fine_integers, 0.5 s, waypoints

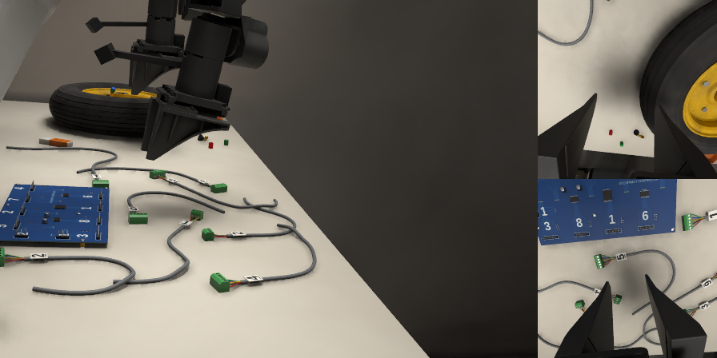R 344 -147 896, -17 3 -99, 4 100 2, 45. L 397 297 923, -2 6 -100, 10 99 5, 75. Camera 147 -1072 1109, 37 89 -25, 93 -36 11
34370,-14712,89554,-625,-29721,-356,4509,39726,29708,92326,-1531,-31180,-873,7500

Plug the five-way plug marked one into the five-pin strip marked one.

31109,-5761,86164,-531,-28759,-397,3293,39725,29708,92326,-1531,-31180,-873,7500
